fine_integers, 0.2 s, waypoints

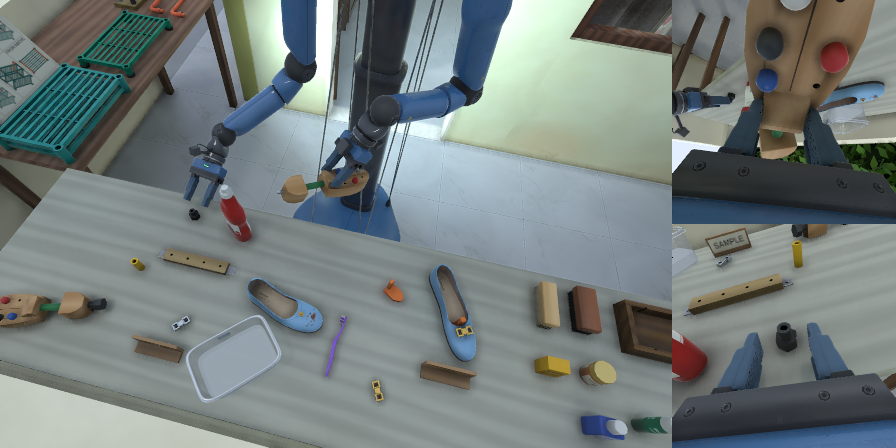R 487 -397 50, 91 -3 -42, -3 -100 0, 52. L 360 -1 207, 49 -42 -76, 69 72 4, 48. Base. Camera 941 181 980, -49 -13 -86, -34 94 5
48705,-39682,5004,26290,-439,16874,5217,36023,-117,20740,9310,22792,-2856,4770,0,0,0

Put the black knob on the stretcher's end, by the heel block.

50028,-39776,3376,26372,-210,16925,5217,36040,-143,20829,9303,22773,-2862,3787,3,11,1
